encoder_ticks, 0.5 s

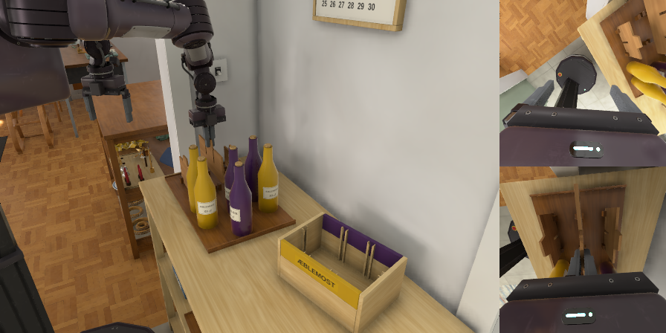R joints 82 2 -116 54 -64 8 77, 558 -34 170, 0 0 -100, 93 -37 0, 6. L joints 129 19 -137 137 -43 6 -136, 306 110 303, 0 0 -100, 49 -87 0, 110. Torso joints 912. Base. Camera -167 -887 660, 65 60 -47, 67 -74 -3
2986,2074,731,2667,1318,2138,2928,6,3517,2263,490,3604,1558,2112,502,110,912,0,0,2048

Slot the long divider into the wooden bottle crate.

3105,2221,784,2884,1261,2122,2958,0,3518,2260,490,3605,1560,2111,504,110,913,0,0,2048
